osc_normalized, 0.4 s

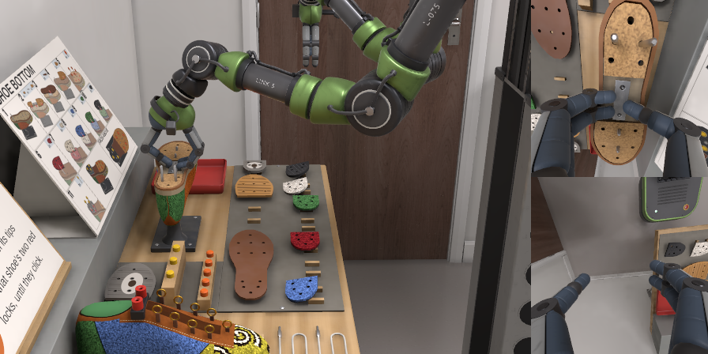R 307 -489 243, 0 0 -100, 2 100 0, 83, tips 0 -51 145, 12 49 147, -12 49 146. L 611 -1 143, 2 -1 -100, 100 -1 2, 8, tips 0 13 129, 12 -13 131, -12 -13 132. Base. Camera 424 1307 710, 0 -91 -41, -100 1 -1

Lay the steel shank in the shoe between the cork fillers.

[0.204, 0.483, -0.117, -0.002, 0.007, 0.301, -0.07, 0.000, 0.039, 0.000, 0.000, -0.027, 0.000, 0.000, -0.025, 0.000, -0.001, 0.001, 0.092, 0.000, 0.000, 0.000, 0.75, 0.000, 0.046, 0.014, 0.000, -0.044, 0.006, 0.000, -0.044, 0.007, 0.000, 0.000, 0.000]
